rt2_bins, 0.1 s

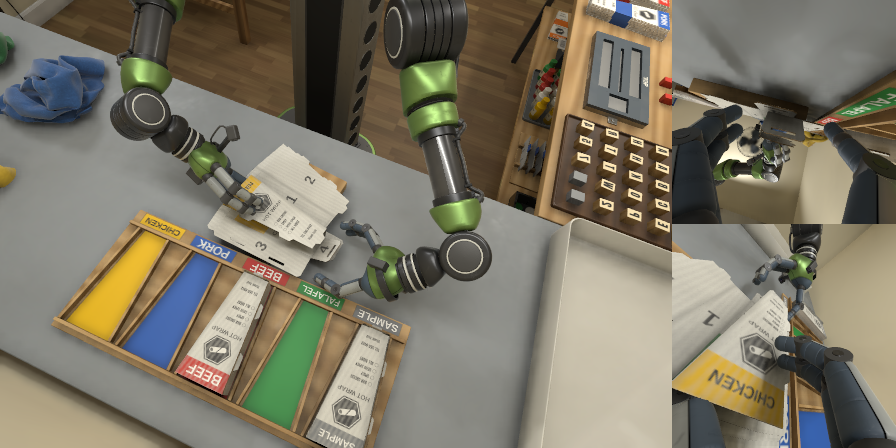R 524 283 84, 6 96 -28, 58 19 79, 37, tips 0 -55 145, 12 -1 140, -12 -1 141. L 494 451 48, 1 -84 -54, 98 12 -17, 90, tips 0 54 146, 12 -53 147, -12 -54 147. Base. Camera 722 564 676, -40 -21 -89, -59 80 7

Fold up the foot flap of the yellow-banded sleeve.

0 128 128 128 128 128 128 161 128 128 128 128 128 128 128 128 128 128 124 127 128 132 126 74 128 128 128 128 128 128 128 128 128 128 128 128
